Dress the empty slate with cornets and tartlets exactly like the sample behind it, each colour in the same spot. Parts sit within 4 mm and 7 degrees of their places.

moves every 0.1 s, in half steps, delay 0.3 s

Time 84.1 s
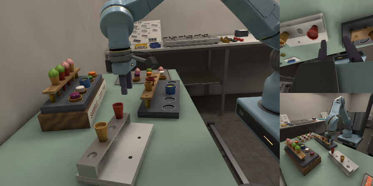C522 R481553382500600500525500597040e551468412

R494504483
hold
hold
R500500500
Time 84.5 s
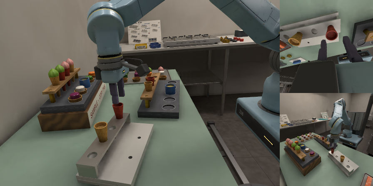C522 R476555372500600500526500597040e545474405

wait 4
R498506500
R496514501
R494526501
R496534501
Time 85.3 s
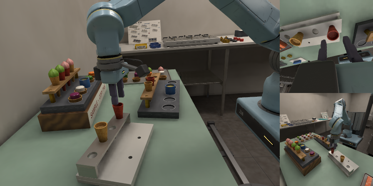C522 R476555372500600500526500597040e544475405

R499534502
R499526504
R499518504
R500512502500502500500
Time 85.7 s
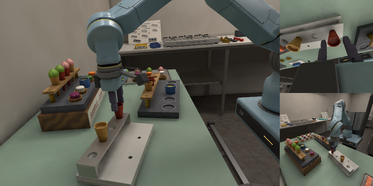C522 R475561372500600500526500597040e542477405

R500506500
R500502500
hold
hold
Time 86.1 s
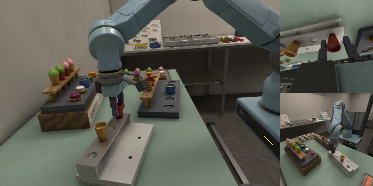C522 R475565373500600500527500596040e541478405

hold
hold
R500500500500500500490
hold
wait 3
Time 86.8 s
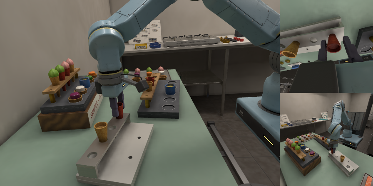C522 R475565373500600500527500596033e541478405

hold
R500486500
R500470500
R500450500
R503440503
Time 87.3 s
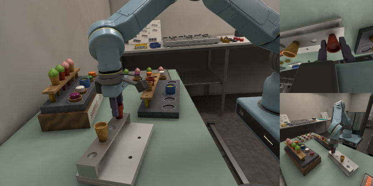C522 R475564373500600500527500596031e541478405

R511434522
R523436546500498500500
R532442566
R537448577500498500500e552456547
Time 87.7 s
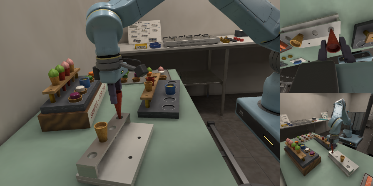C522 R476553373500600500527500596031e544475405

R541456583e553460549
R542462589500498500500
R544470588500496500500
R544476588
